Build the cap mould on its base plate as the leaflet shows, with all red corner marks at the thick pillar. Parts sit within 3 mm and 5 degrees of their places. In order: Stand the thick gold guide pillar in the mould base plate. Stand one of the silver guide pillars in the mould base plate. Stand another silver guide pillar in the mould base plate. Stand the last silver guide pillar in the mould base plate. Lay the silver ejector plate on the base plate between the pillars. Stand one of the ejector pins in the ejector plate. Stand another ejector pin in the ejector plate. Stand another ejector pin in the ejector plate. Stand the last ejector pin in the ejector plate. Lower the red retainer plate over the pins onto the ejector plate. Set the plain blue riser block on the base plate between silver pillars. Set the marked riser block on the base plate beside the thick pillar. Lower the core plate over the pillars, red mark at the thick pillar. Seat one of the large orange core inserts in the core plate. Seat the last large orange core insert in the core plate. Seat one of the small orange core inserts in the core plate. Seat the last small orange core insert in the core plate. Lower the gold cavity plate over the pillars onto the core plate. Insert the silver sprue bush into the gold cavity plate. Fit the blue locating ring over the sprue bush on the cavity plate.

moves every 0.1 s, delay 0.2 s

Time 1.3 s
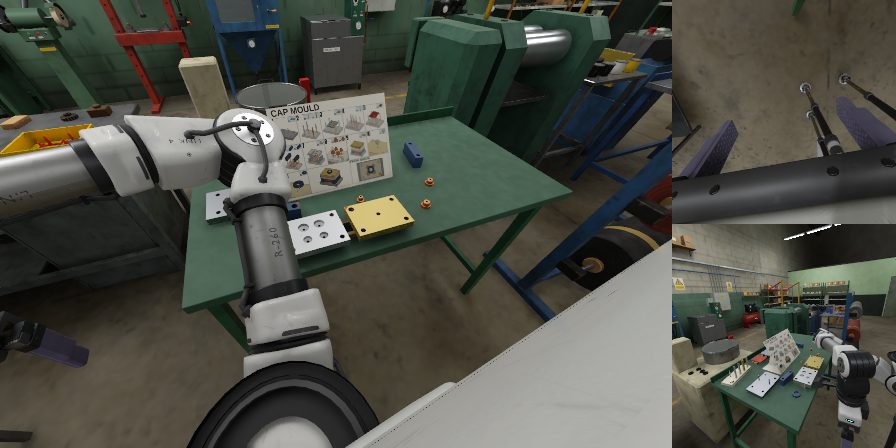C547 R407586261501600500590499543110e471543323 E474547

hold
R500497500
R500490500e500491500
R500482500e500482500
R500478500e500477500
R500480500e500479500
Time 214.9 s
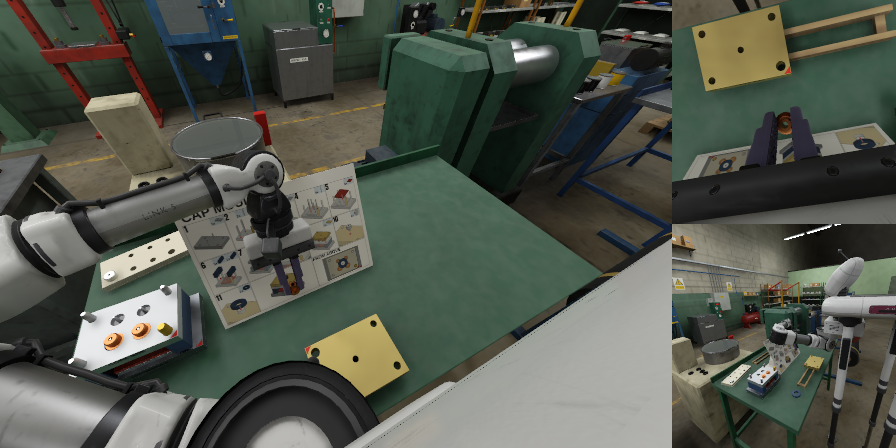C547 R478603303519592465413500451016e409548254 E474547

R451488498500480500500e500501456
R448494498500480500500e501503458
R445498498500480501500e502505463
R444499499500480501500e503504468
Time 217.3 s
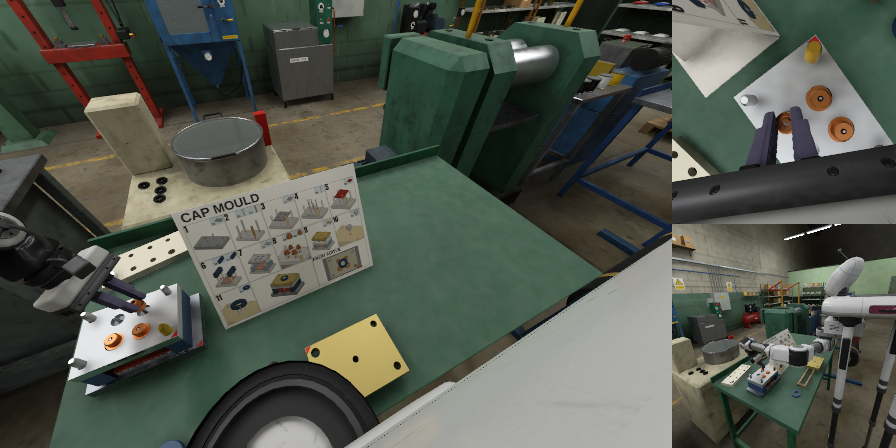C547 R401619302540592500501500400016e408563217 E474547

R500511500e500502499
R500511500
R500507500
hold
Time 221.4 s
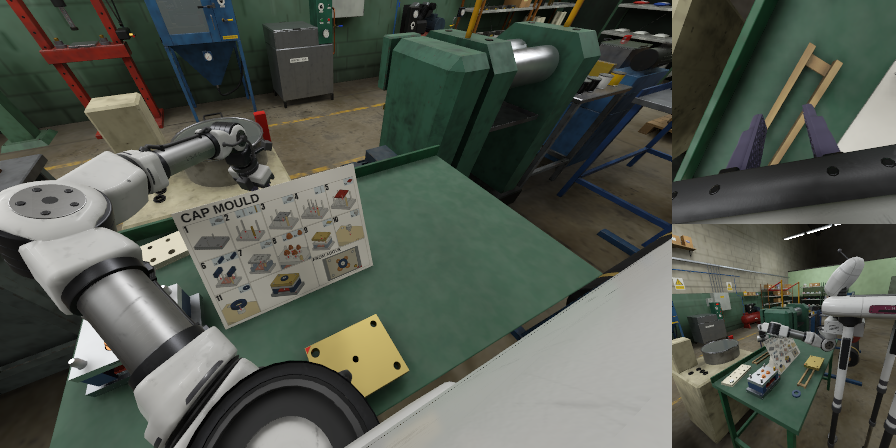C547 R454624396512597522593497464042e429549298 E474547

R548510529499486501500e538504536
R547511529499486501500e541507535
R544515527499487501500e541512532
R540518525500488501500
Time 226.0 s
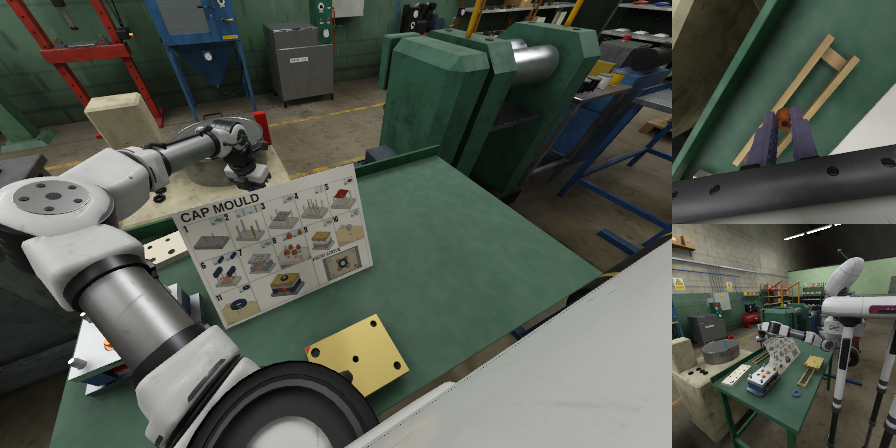C547 R437621387507598520594500466016e422549289 E474547

R452486470500509500500e484499468
R452486470500509500500e486500470
R452485470500509500500e488501473
R452486470499509500500e491501475
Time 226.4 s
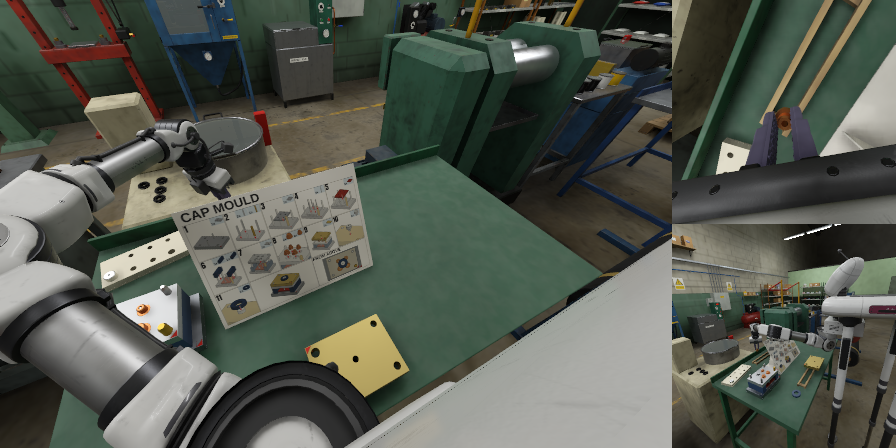C547 R419616377509598519589500455016e415549276 E474547

R453486469499510500500e492502478
R455486467500510500500e492502477
R457487464500510500500e493500475
R463489458500510500500e494498470
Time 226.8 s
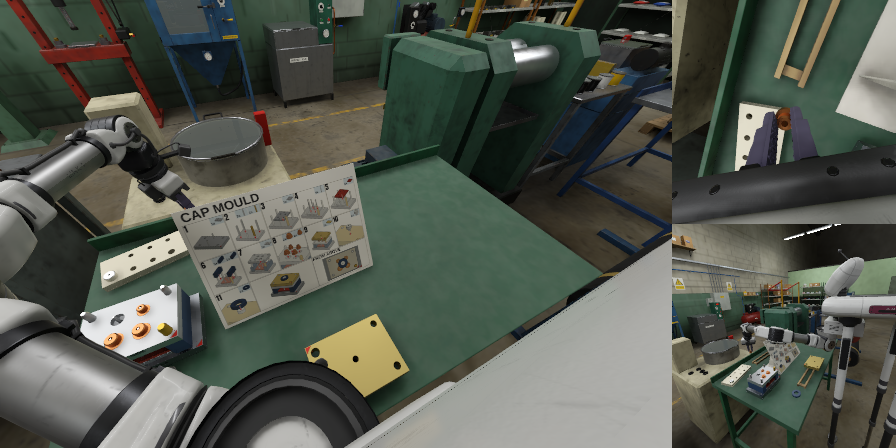C547 R399610364512598517582500443016e411550265 E474547

R471492452499511500500e495498463
R482495446499511500500e495499456
R491497443500511500500e497497451
R499499441500510500500e500496448
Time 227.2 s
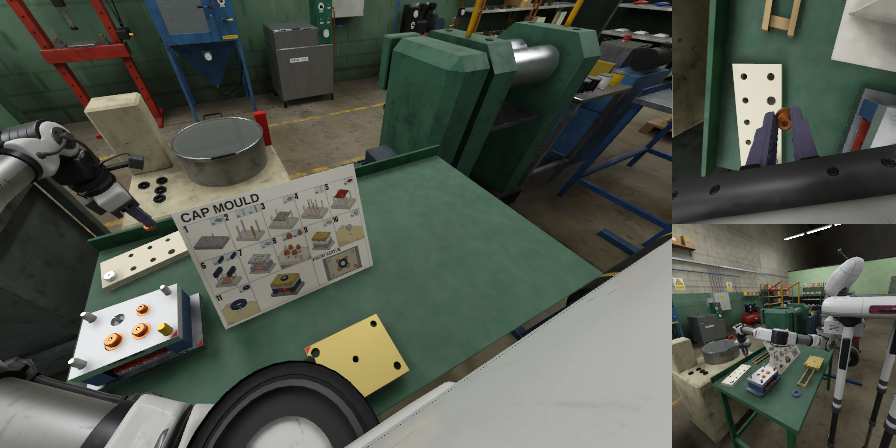C547 R386606342514598515571500429016e408550250 E474547

R505500442499510499500e504497447
R507503442499510499500e507498448
R507505443500510499500e510500448
R507508445500509500500e511503452
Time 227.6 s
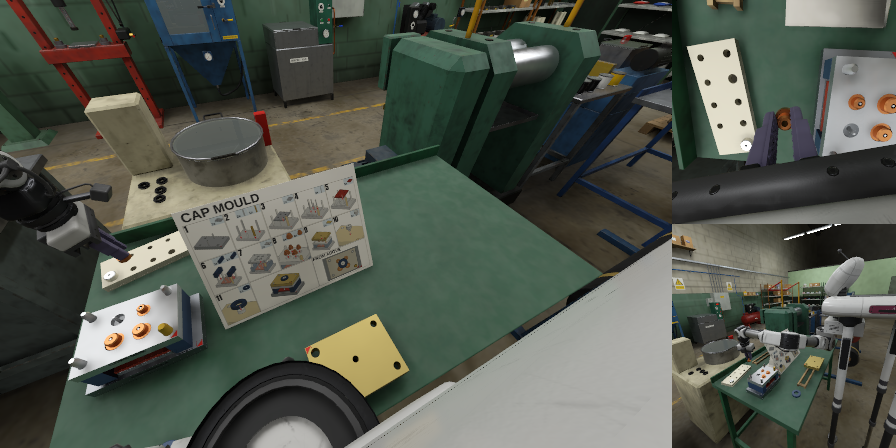C547 R387606317516598513560501420016e409548228 E474547

R507511450499508500500e511506458
R505516464499506499500e508507471
R503518479500504499500
R501513491
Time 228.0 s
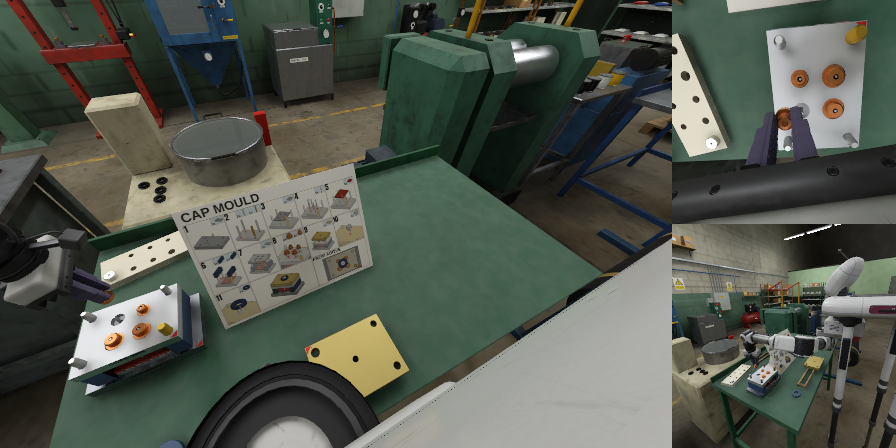C547 R389611300517598511552501414016e413550210 E474547

hold
R500500500
hold
R500501501
R500506500
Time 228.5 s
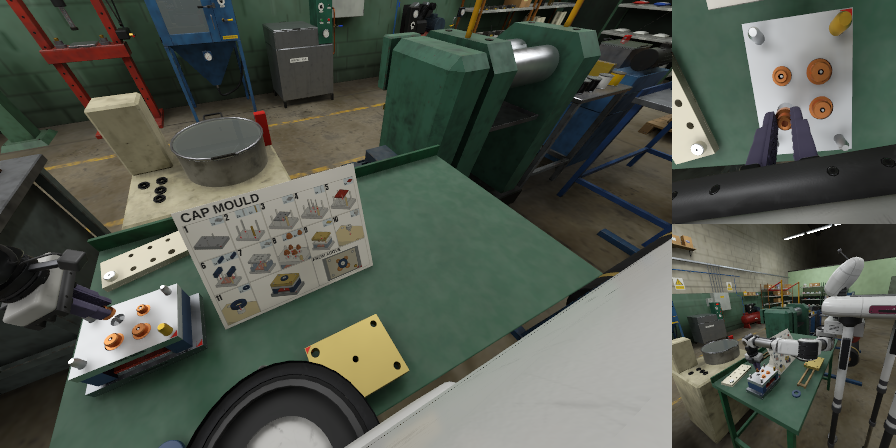C547 R390614298518598511550500414016e414552208 E474547

R500511500
R500513500
R500512500
R500511500
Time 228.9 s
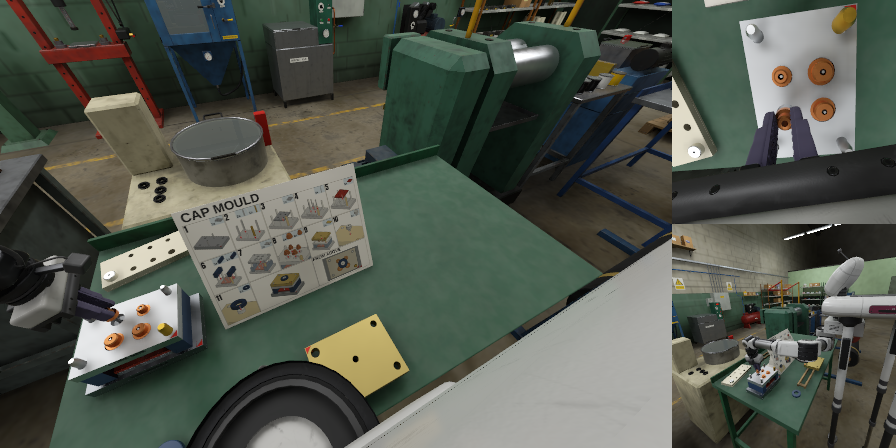C547 R390618298518598511550501414016e413554208 E474547

R500511500e499503500
R500511500e499502501
R500510500
R500506500
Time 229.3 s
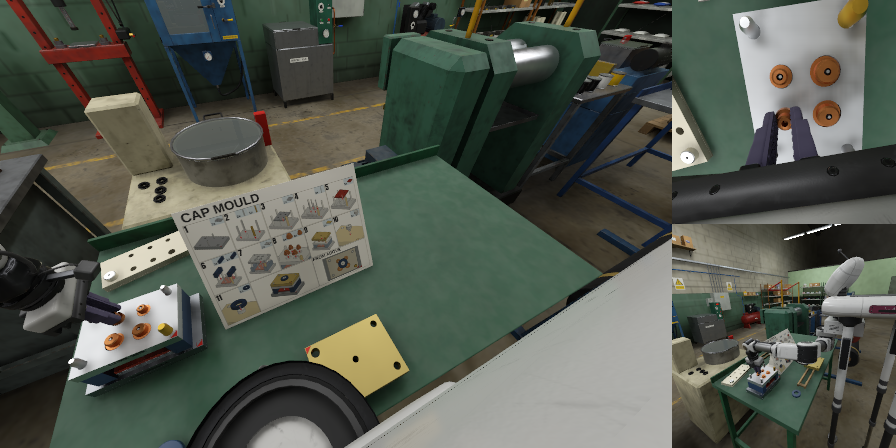C547 R390622298518598511550501414016e413556208 E474547

R500502500
hold
hold
R500502500500501500513
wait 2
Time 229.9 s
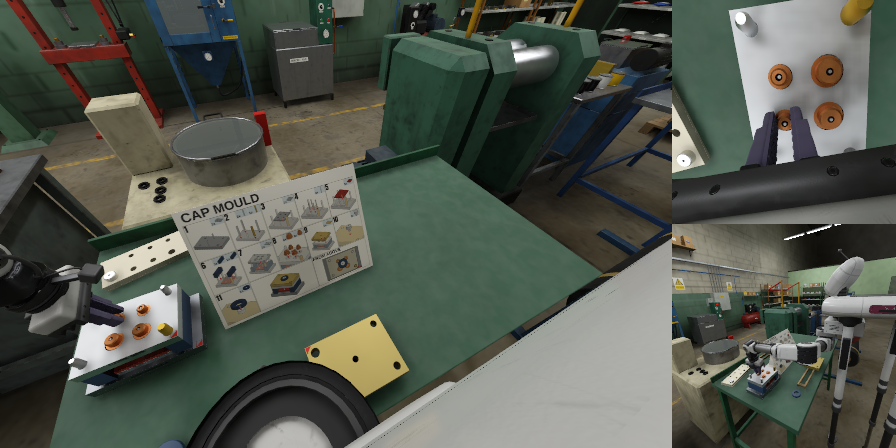C547 R389623298518598511550501413016e412557208 E474547

hold
hold
hold
R500500500
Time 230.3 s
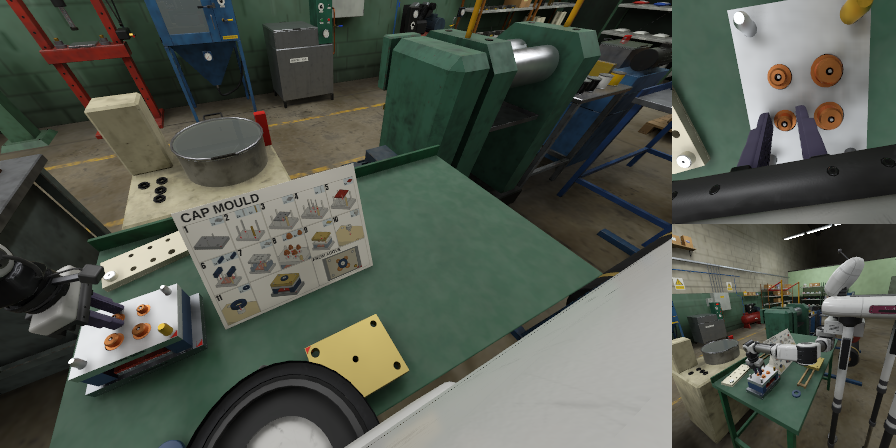C547 R390624298518598511550500413029e412557208 E474547

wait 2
R500491500500500500540
R500481500500500500540
R500471500500500500540e504485500
R500467500500499500540e505482501
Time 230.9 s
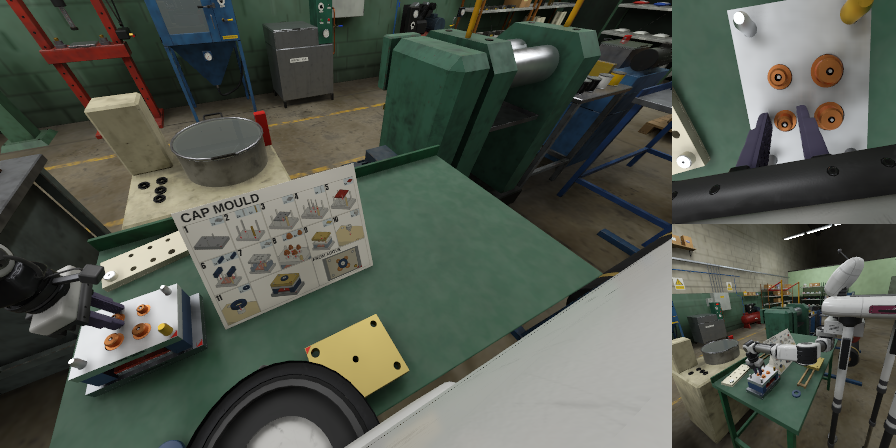C547 R390622298518598511549501413029e413556208 E474547

R500469500500500500527e504485501
R500476500500500500500e503489501
R500486500
hold
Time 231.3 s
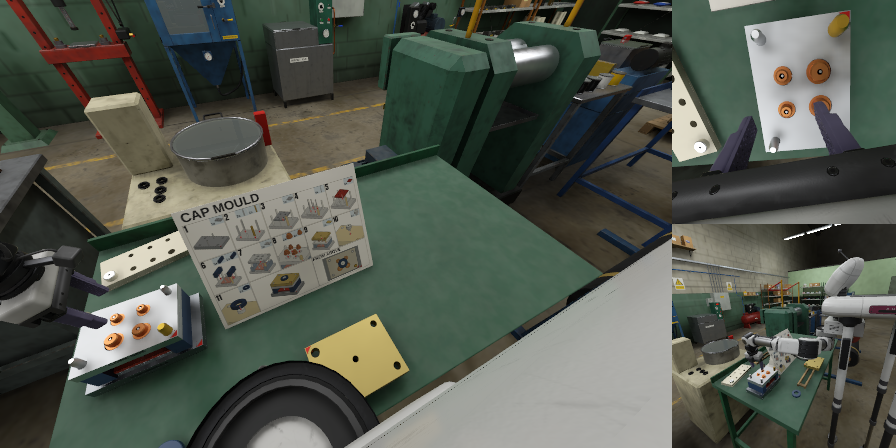C547 R390608298518598511550501413069e414549208 E474547

hold
hold
hold
hold
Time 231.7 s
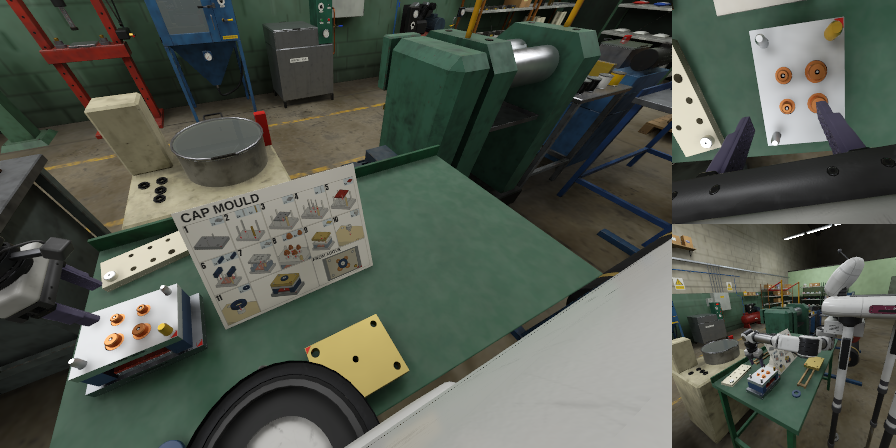C547 R390607298518598511550501413070e415549208 E474547

B499501500
B494504500
B488508500
B481512500
B475516500
B469519499
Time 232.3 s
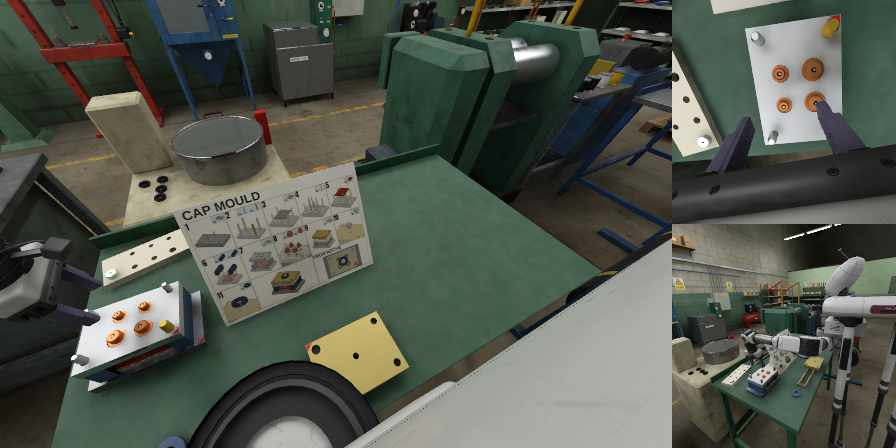C547 R390607298518598511550501413070e414549207 E474547

B463523499
B458526499
B453530499
B449532499
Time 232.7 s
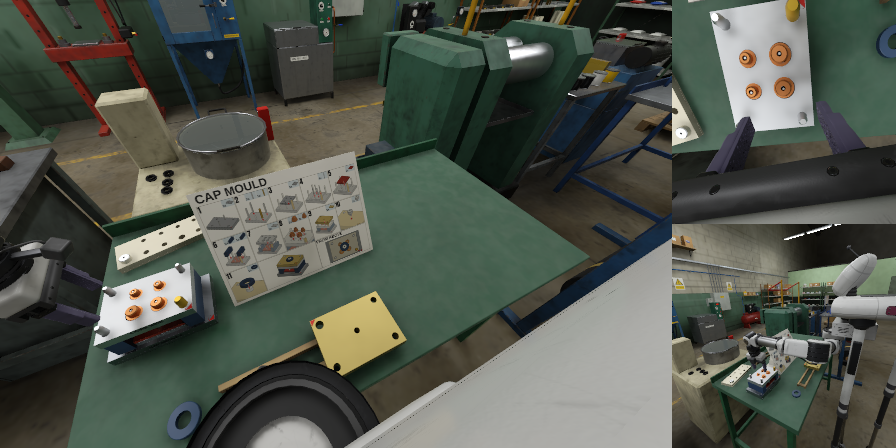C547 R389607298518598511550500413070e414549205 E474547

R500500500 B446534499
B443536499
B440538499
B438539499
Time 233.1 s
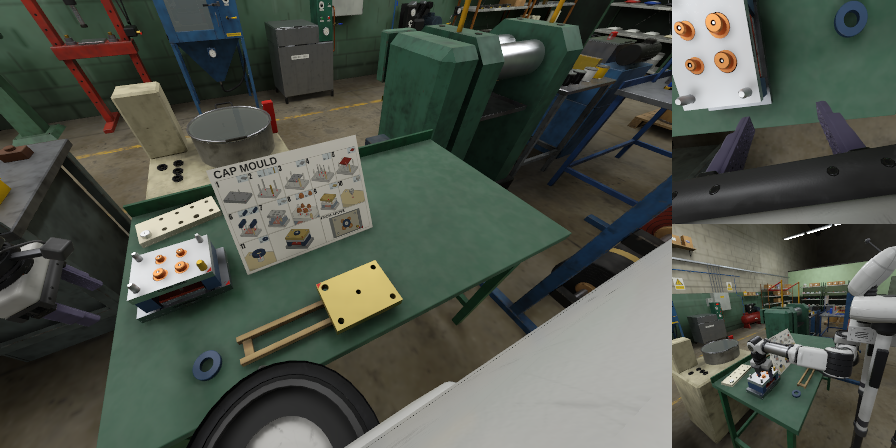C547 R390607298518598511550501413070e414549205 E474547

B437540499
B437540499
B437540499
B438539499
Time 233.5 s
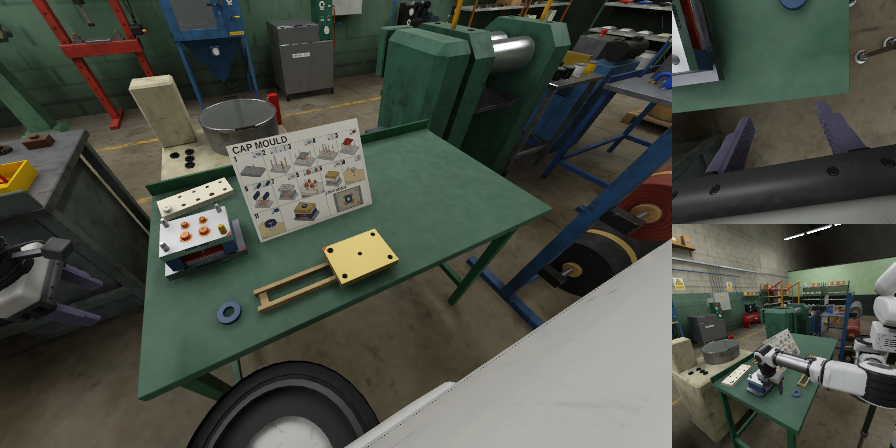C547 R390607298518598511550501413070e414549205 E474547

B439538499
B442536499
B445535499
B449533500
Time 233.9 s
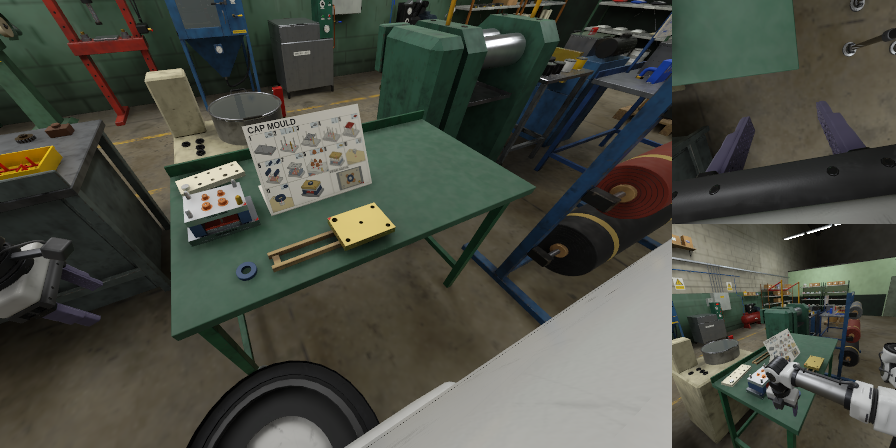C547 R390607298518598511550501413070e415549209 E474547

B453530500
B457526499
B462523499
B468520499
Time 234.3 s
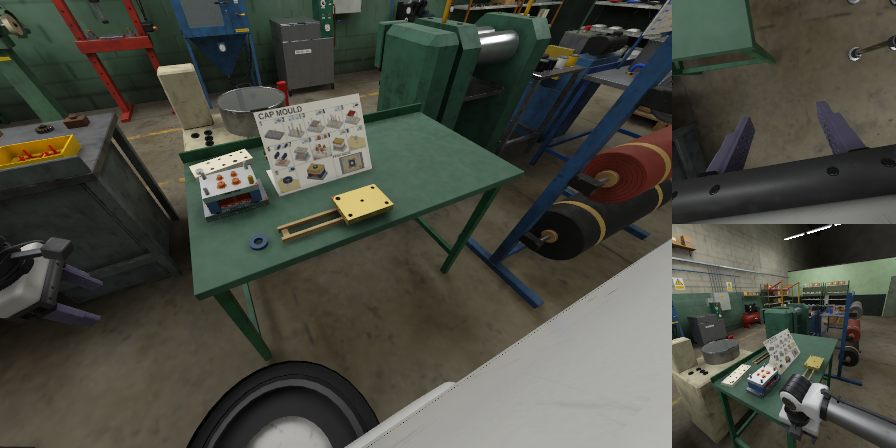C547 R390607298518598511550501413070e415549206 E474547

B474517500
B480513500
B487509500
B493504500
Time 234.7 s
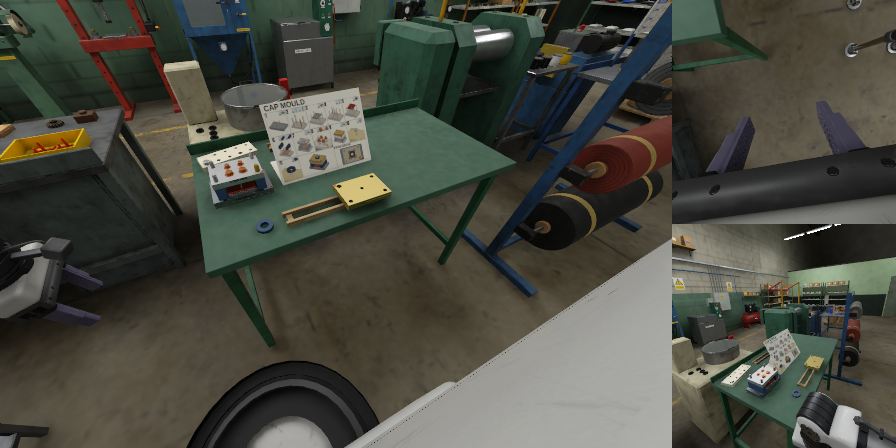C547 R390607298518598511550501413070e415549208 E474547

hold
hold
hold
hold
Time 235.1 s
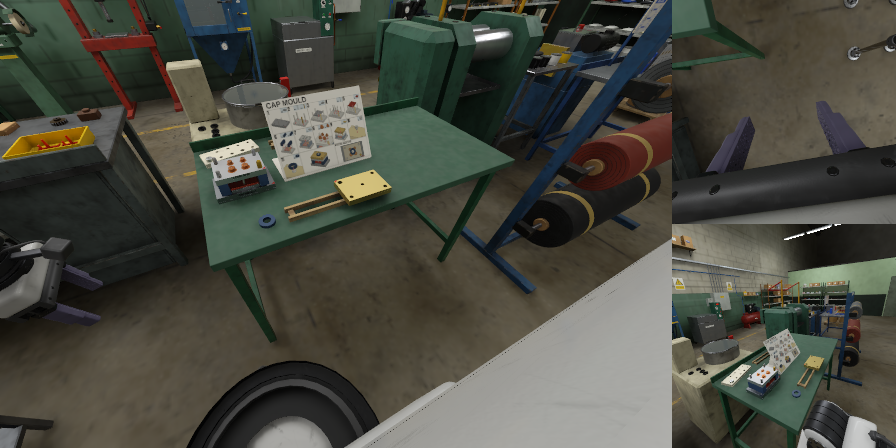C547 R390607298518598511550501413070e414549208 E474547

R501500501
R510502508502500502500
R520504516505500503500
R530506523507499505500e502499496
